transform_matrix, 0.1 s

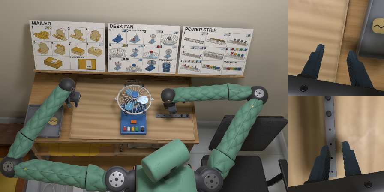R 553 -104 129, 6 -30 -95, -98 -18 0, 21. L 543 531 199, 0 0 -100, 10 99 0, 40. Camera -361 220 1762, 53 -7 -85, -2 -100 7
right matrix: 0.168 -0.984 0.055 0.553 -0.937 -0.177 -0.301 -0.104 0.306 -0.001 -0.952 0.129; gripper: 0.021
left matrix: -0.995 0.100 0.002 0.543 0.100 0.995 0.003 0.531 -0.002 0.003 -1.000 0.199; gripper: 0.040

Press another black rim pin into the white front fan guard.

right matrix: 0.053 -0.998 0.017 0.567 -0.950 -0.055 -0.307 -0.145 0.307 0.000 -0.952 0.098
left matrix: -0.995 0.099 0.002 0.543 0.099 0.995 0.003 0.531 -0.001 0.003 -1.000 0.199
